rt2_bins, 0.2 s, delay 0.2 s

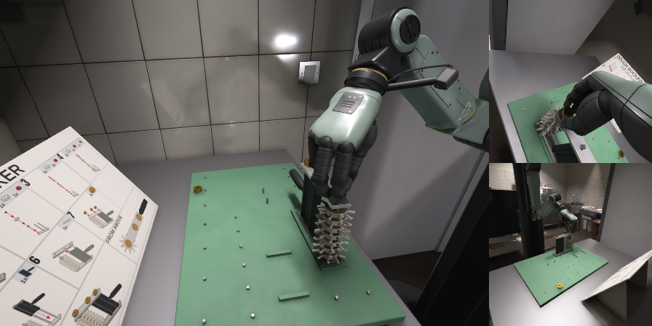R 472 143 193, 0 0 -100, 75 66 0, 17, tips 20 38 149, 31 75 149, 8 74 150, -14 52 67. Base. Camera 631 481 422, 2 -89 -46, -100 0 -4

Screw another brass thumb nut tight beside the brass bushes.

0 128 129 128 128 128 106 251 128 129 127 128 128 128 128 128 128 128 128 128 128 128 128
